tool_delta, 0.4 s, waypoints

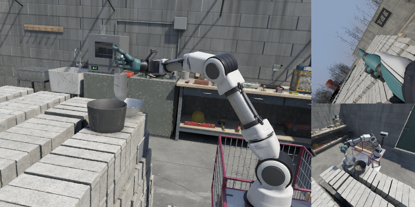R -176 113 1135, -48 -10 -87, -87 -2 49, 0, tips 70 93 80, 22 41 62, 6 39 53, -12 41 47. Camera 1481, 2 26 97, 100 -7 0

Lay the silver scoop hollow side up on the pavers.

R463510493500500500500t495503500i500502497m500503500r500502500
